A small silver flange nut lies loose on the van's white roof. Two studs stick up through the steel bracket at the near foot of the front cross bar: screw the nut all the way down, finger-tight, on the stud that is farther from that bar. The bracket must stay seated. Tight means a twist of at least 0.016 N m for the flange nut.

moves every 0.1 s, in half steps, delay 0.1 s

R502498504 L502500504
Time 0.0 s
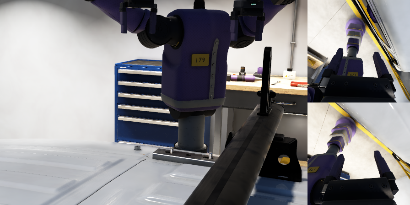C512 R492508515500600500409500459068e456476555 L563512521500600500409500459068e599475564

R498500502
R488506495498502498500
R473516486495504493500
R458530476493504489500e476542498
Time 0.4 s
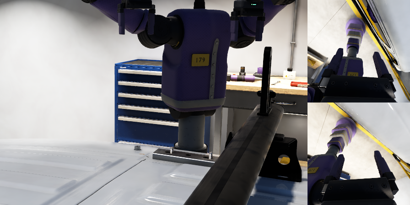C512 R490509513501600500408501460068e455477555 L563512521500600500409500459068e599475564

R451546467495502489500 L500498504
R451564459495498489500
R462582452495494491500e484584474
R480594450496486498500e495588463
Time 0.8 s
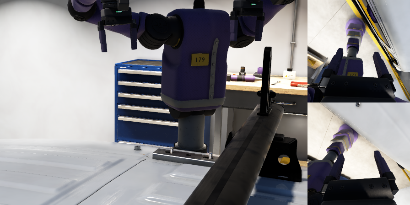C512 R479521504511599496409508459068e449490554 L563512521500600500409500459068e599475564

R503598448496478504500e509584449
R525590448495470510500e528578440 Le494502495
R543576450495464514500e540568433
R555556451490462517500e548544434
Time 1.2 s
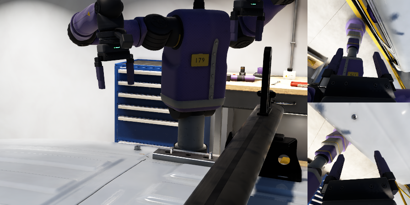C512 R481541492509600496418505443068e451507544 L563512521500600500409500459068e599475564

R552540457490464519500e547528446
R543522466490470519500e542514456
R532512479491478515500
R519504490493488507500
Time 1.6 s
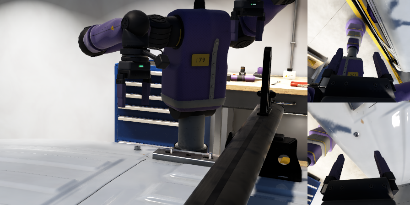C512 R491549483499600492433493426068e460514533 L563512521500600500409500459068e599475564

hold
hold
hold
hold
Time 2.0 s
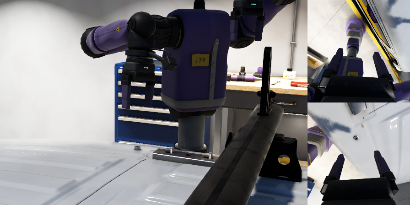C512 R493550482496599489437489423068e462515531 L563512521500600500409500459068e599475564

hold
hold
R501496506
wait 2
R502498504
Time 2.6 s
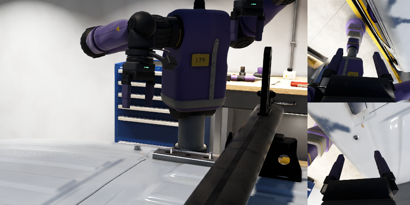C512 R493550482496599489437489423068e462514532 L563512521500600500409500459068e599475564

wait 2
R502502504 L502504504e499516490
R502516504e507528495 L502518504e504546480
R502532504e509550493 L502534504e504574474
R502546504e509562495 L502546502e503588472
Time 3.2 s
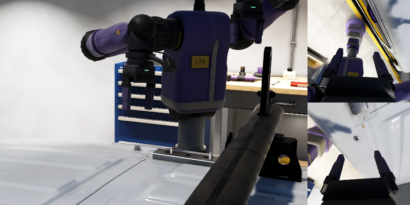C512 R493552482496599489437489423068e462517531 L563515521500600500409500459068e600479562

R502552504e507562495 L502552502e502586474
R502548504e507556495 L501548506e500576480
R502540504e509554495 L499542506e496572482
R500532504e509550493 L499534506e491564483
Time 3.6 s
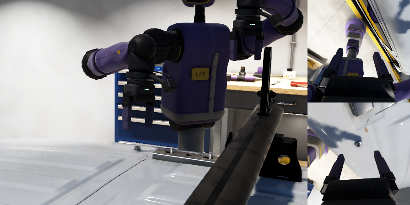C512 R493563482496599489437489423068e463529531 L563525521500600500409500459068e601497558

R500520504e509544491 L499520506e491544489
Re509526493 L502506504
hold
hold
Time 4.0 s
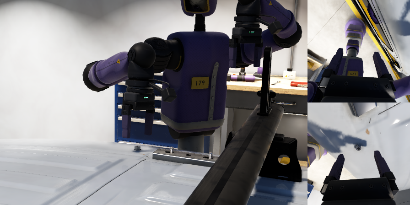C512 R493567482496599489437489423068e463538531 L563529521500600500409500459068e600506555

hold
hold
R502510502500504500462
R502522500498508500500
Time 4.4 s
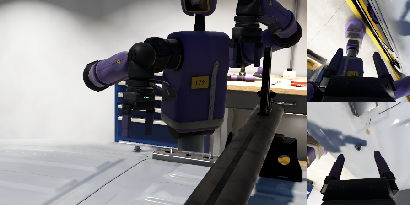C512 R493567482496599489437489423068e463538531 L563529521500600500409500459068e600506555

R500526500498508500500
R500522502
R500516502500500500500
R500510502
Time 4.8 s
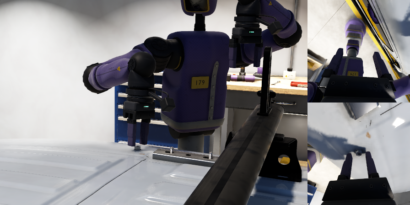C512 R493573481496599489434489426030e463539531 L563529521500600500409500459068e600506555

R502506502
R502502504
hold
R500498504
R500498504500500500470
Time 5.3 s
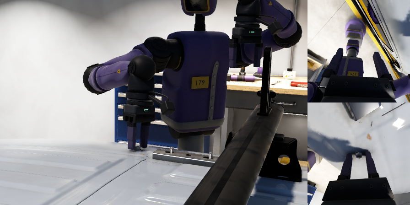C512 R493574481496599489434489426030e463540531 L563529521500600500409500459068e600506555

hold
hold
hold
hold
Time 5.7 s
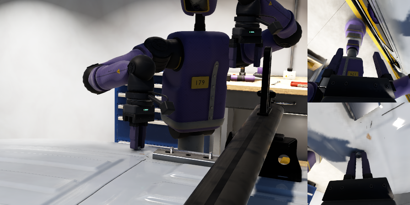C512 R493574481496599489434489426012e463540531 L563529521500600500409500459068e600506555

hold
R506486501502488500500
R512472495504474502500
R526466482506468503500
R535466471506464501500e550484458
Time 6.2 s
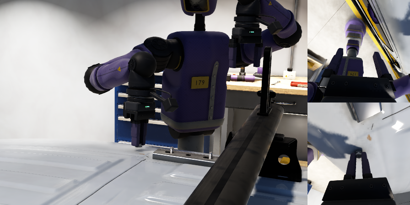C512 R494571480496599490441490420012e465539530 L563529521500600500409500459068e600506555

R541472464506462501500e554472459
R542474462504464500500e562474459
R542478460504464500500e570478464
R542484460504462500500
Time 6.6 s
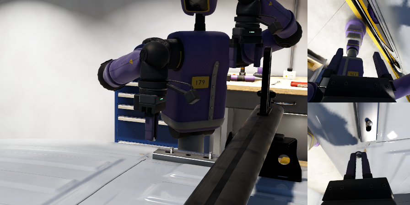C512 R502565472498600495466495406012e476535521 L563529521500600500409500459068e600506555

R537488463504462498500
R531494471502464498500
R524496482502470500500
R517498491500476500500
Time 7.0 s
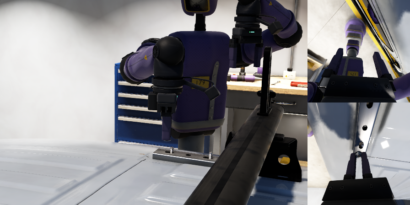C512 R511563463500600499493499400012e491529515 L563529521500600500409500459068e600506555

R508500499500486500500
hold
hold
hold
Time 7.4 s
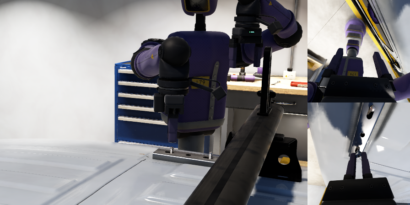C512 R513563461500600500505500400012e497526514 L563529521500600500409500459068e600506555

hold
hold
R501500512
hold
hold
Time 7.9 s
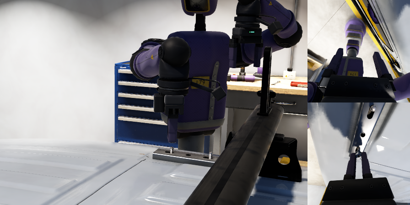C512 R513563461500600500505500400012e496527514 L563529521500600500409500459068e600506555

hold
R501504508
R501510508
R501512506
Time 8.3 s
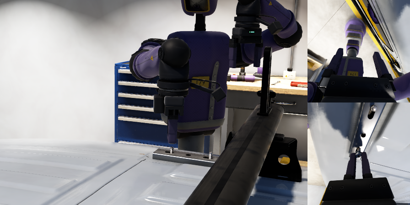C512 R513564461500600500505500400012e496527514 L563529521500600500409500459068e600506555

R501508506
R501506508
hold
R501502508
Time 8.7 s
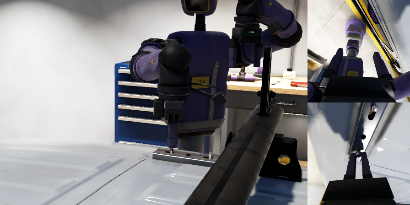C512 R513566461499600500505500400012e496529514 L563529521500600500409500459068e600506555

R501502508
hold
R501504508
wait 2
R501504508500528498500
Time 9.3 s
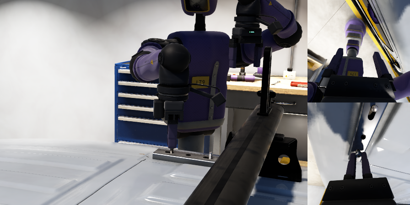C512 R513566461500600500505500400012e496529514 L563529521500600500409500459068e600506555

R501504508500558498500
R501504508500582500500
R501504508500600500500
R501502508500608498500
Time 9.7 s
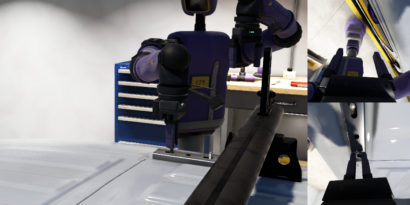C512 R513566461500600500458500409012e496529514 L563529521500600500409500459068e600506555

R501502508500610498500
R501502508500608500500
R501502508500608500500
R501502506500610498500
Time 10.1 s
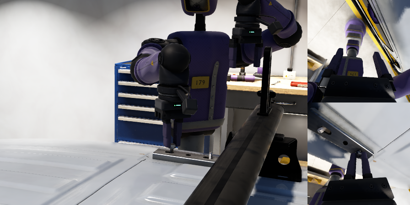C512 R513566461500600500405500468012e497530515 L563529521500600500409500459068e600506555

R501502506500610498500
R501502506500608500500e510496499
R501502506500610500500
R501502506500610498500
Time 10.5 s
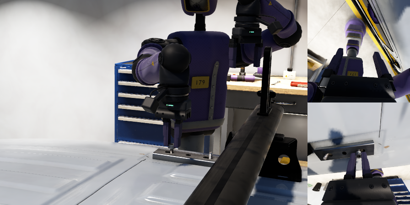C512 R513566461500600500412500548012e498531514 L563529521500600500409500459068e600506555

R501502508500608498500
R501502508500608500500
R501502508500610500500
R501502508498610500500
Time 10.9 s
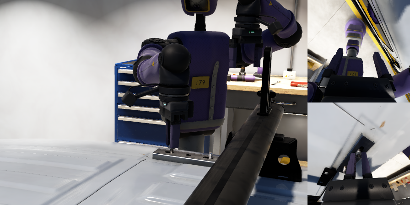C512 R513566461500600500476500597012e499531514 L563529521500600500409500459068e600506555

R501502508500606500500
R501502508500596500500
R501502508500578500500
R501498508500546500500
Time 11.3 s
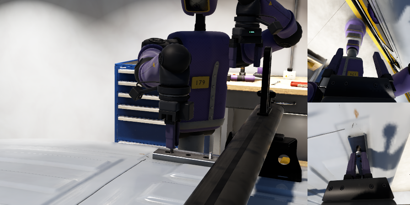C512 R513566461500600500549500587012e500532514 L563529521500600500409500459068e600506555

R501496508
hold
hold
R499498508498500500510
R499498510498498500509
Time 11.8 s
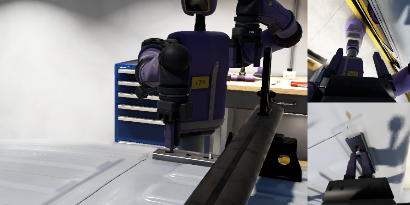C512 R513566461500600500559500580012e500533514 L563529521500600500409500459068e600506555

R499500510500494500500
R501500508500486500500
R501500508500458500500e500488498
R501498508500430500500
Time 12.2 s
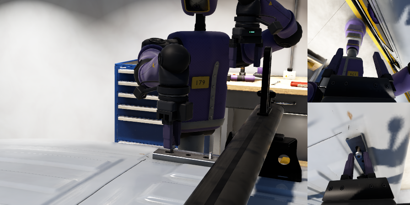C512 R513567461500600500555500584021e499533515 L563529521500600500409500459068e600506555

R499498508500410500500
R499498508500396500500
R499498508500392500500
R501498508500392500500
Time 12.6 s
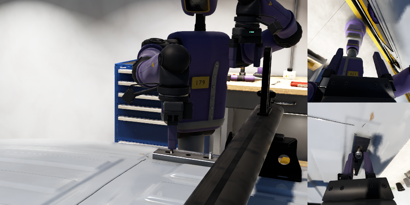C512 R513567461500600500493500600021e498532515 L563529521500600500409500459068e600506555

R501498508500390500500
R499498508500390500500
R501498508500392500500
R501498508500392502500
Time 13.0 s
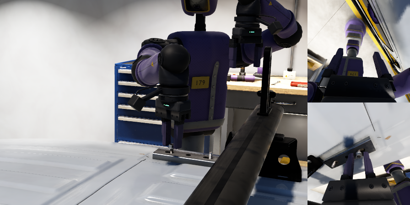C512 R513567461500600500421500562021e497531514 L563529521500600500409500459068e600506555

R501498510500390502500
R501498510500390500500
R499500508500392500500
R501500508500392500500
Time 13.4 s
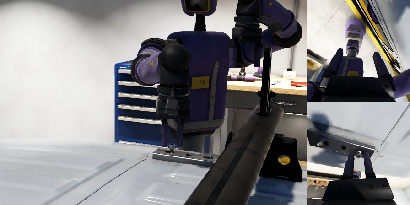C512 R513566461500600500401500483021e497531515 L563529521500600500409500459068e600506555

R501498508500390500500
R501498508500390500500
R499498508498392500500
R499498508498392500500
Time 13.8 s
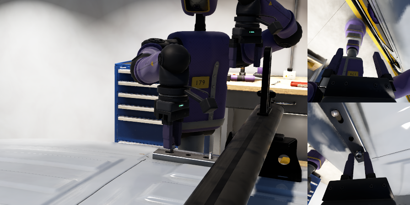C512 R513567461500600501446501416021e497530514 L563529521500600500409500459068e600506555

R501498508500390502500e506486499
R501498508500390502500
R501498508500392500500
R501498508500392500500
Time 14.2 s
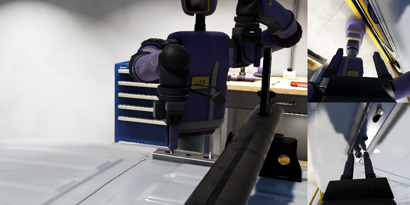C512 R513567461500600500526500403021e496529515 L563529521500600500409500459068e600506555

R501498506500390500500
R499498506500392500500
R501498508498406500500
R501498508498422500479
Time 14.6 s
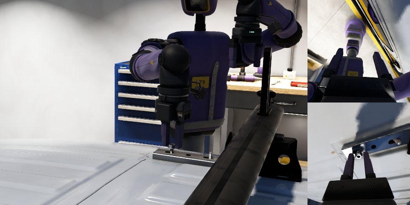C512 R513567461500600501583501445021e496528514 L563529521500600500409500459068e600506555

R499498508500456500500
hold
R501498508500504500500
R501500508500514500500
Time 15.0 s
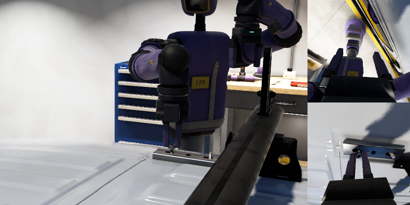C512 R513566461500600500599500488013e496528515 L563529521500600500409500459068e600506555

R501500508500540500500
R501500508500568500500
R501500508500586500500
R501500508500596500500
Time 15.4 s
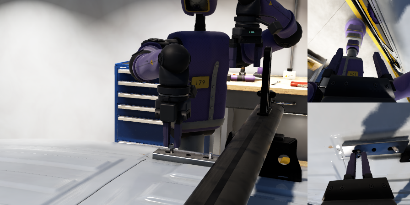C512 R513567461500600500591500459012e496528514 L563529521500600500409500459068e600506555

R501500508500602500500
R501500508500604500500
R501500508500602500500
R501500508500602500500
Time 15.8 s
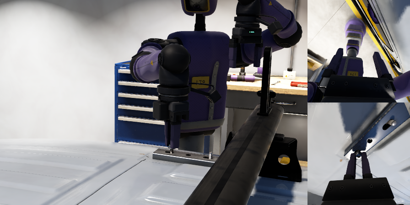C512 R513567461500600500547500412012e496529514 L563529521500600500409500459068e600506555

R501500508500602500500e508494499
R501500508500604500500
R501500508500604500500
R501500508500602500500
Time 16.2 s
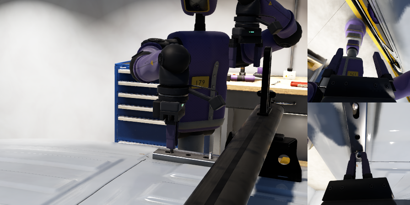C512 R513567461500600500462500408012e497529514 L563529521500600500409500459068e600506555

R501500508498602500500
R501500508498604500500
R501500508500604498500
R501500508500602498500
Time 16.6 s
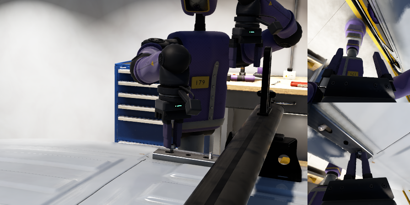C512 R513567461500600500408500462012e497530515 L563529521500600500409500459068e600506555

R501500508500602500500
R501500508500602500500
R501500508498602500500
R501500508498604500500
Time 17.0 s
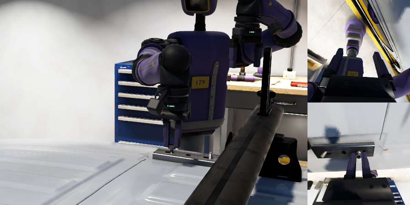C512 R513567461500600500407499538012e498531514 L563529521500600500409500459068e600506555

R501500508500604498500
R501498508500602498500e508494499
R501498508498602500500e504496498
R501498508498604500500
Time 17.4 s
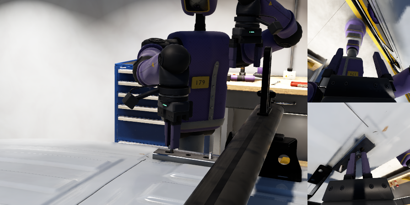C512 R513567461500600501461499592012e498531514 L563529521500600500409500459068e600506555

R501498508500604500500
R501498508500600500500
R501500508498590500500
R501500508498572500500
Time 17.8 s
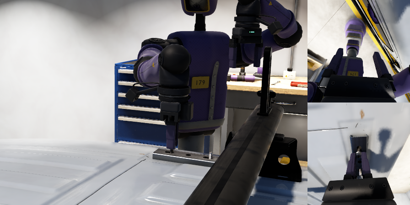C512 R513567461500600501537499593012e499532514 L563529521500600500409500459068e600506555

R501498508500542500500
hold
R501498508498502500500
hold
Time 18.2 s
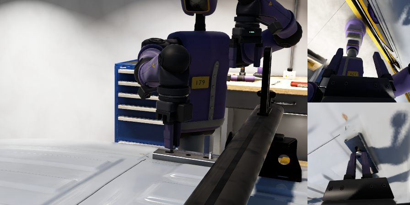C512 R513567461500600501567500574012e499532515 L563529521500600500409500459068e600506555

hold
R501498508500498500510
R501498508500498500509
R499498508500494500500
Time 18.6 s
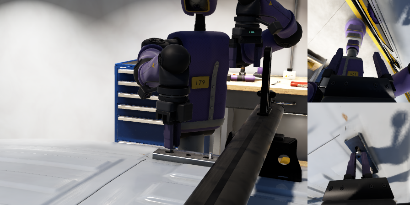C512 R513567461500600500566500575018e499533515 L563529521500600500409500459068e600506555

R499500508500486500500
R499500508498458500500
R501498508498430500500
R501498508500410500500
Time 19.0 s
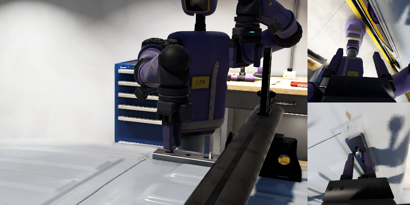C512 R513567461500600500554500584021e499533515 L563529521500600500409500459068e600506555

R501498508500396500500
R499498508500392500500
R499498508500392500500
R501498508500390500500
